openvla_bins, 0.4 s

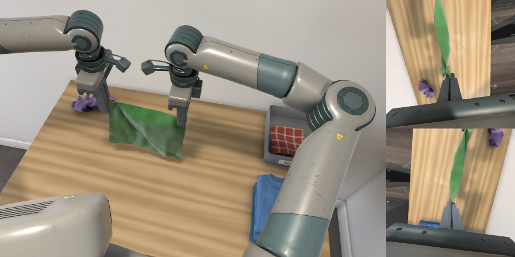R -32 -23 820, -6 57 82, 19 -80 57, 2. L -253 -62 836, -7 57 82, -18 80 -58, 2. Base. Camera 961, 2 -58 -81

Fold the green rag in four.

128 128 128 128 129 128 6 128 128 128 128 128 128 1 128 128 128
